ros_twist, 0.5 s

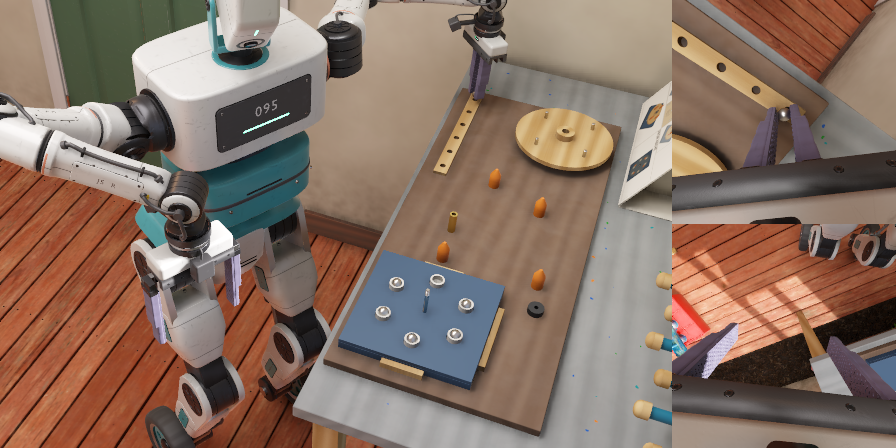R 350 -280 181, 0 0 -100, 0 100 0, 128. L 30 698 56, 0 0 -100, -96 28 0, 18. Base. Camera 1240 -733 1312, -56 47 -68, 61 79 4

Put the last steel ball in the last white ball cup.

right_twist: {linear: {x: 0.000, y: 0.000, z: 0.000}, angular: {x: 0.00, y: 0.00, z: 0.00}}
right_gripper: {position: 0.128}
left_twist: {linear: {x: 0.124, y: -0.153, z: 0.041}, angular: {x: 0.00, y: 0.00, z: 0.00}}
left_gripper: {position: 0.010}
cmd_vel: {linear: {x: 0.000, y: 0.000}, angular: {z: 0.000}}
